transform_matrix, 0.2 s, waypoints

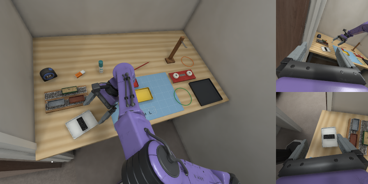R 533 -388 154, 35 59 -72, 86 -51 0, 94. L 485 72 252, 55 -83 -7, -81 -56 20, 94. Camera 415 -216 719, -5 -51 -86, -94 -27 21
right matrix: 0.368 0.860 0.354 0.533 0.623 -0.511 0.592 -0.388 0.690 0.003 -0.724 0.154; gripper: 0.094
left matrix: 0.208 -0.806 0.555 0.485 0.057 -0.556 -0.829 0.072 0.976 0.204 -0.070 0.252; gripper: 0.094

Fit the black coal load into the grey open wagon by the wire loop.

right matrix: 0.370 0.865 0.340 0.586 0.641 -0.502 0.581 -0.362 0.673 0.003 -0.740 0.077
left matrix: 0.208 -0.806 0.554 0.485 0.057 -0.555 -0.830 0.071 0.976 0.205 -0.070 0.252
